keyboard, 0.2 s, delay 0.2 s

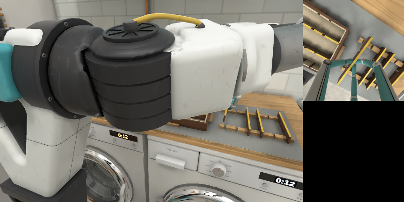R 318 353 679, 0 100 0, 92 0 -38, 0, tips 0 -7 197, 1 6 198, -5 5 197. Base. Camera 427, -1 43 90, 100 2 0

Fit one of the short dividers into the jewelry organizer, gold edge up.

> a47 r2 w17 l1 z78
